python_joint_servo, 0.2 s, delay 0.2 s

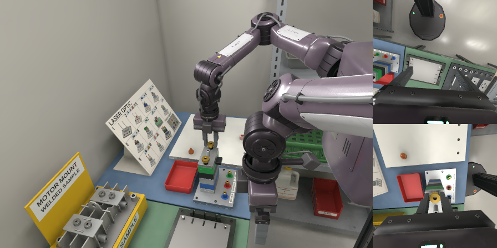R joints 107 56 -117 110 -75 4 61, 446 -272 172, 0 0 -100, -99 17 0, 27. L joints 151 34 -129 139 -54 32 -172, 323 130 303, 0 0 -100, 0 100 0, 110. Torso joints 826. Base. Camera 387 491 782, 15 -82 -56, -99 -12 -9
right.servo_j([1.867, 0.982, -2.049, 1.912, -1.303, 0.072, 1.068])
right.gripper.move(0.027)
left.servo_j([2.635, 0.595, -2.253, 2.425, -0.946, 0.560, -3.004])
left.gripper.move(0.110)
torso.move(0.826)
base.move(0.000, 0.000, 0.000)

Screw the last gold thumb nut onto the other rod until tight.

right.servo_j([1.837, 0.983, -2.023, 1.908, -1.307, 0.062, 1.947])
right.gripper.move(0.000)
left.servo_j([2.630, 0.594, -2.256, 2.424, -0.944, 0.553, -3.006])
torso.move(0.828)
